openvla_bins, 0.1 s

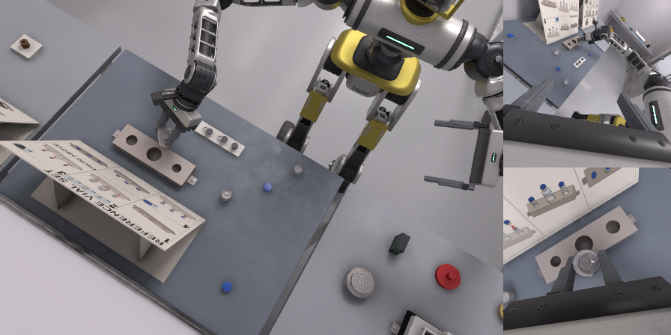R -233 -86 1095, -53 62 58, -63 -74 21, 38. L 392 -35 874, -88 -17 44, 19 -98 2, 110. Base. Camera 1088, 12 -36 -92

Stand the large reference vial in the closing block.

118 138 124 128 128 128 71 128 128 128 128 128 128 255 128 128 128
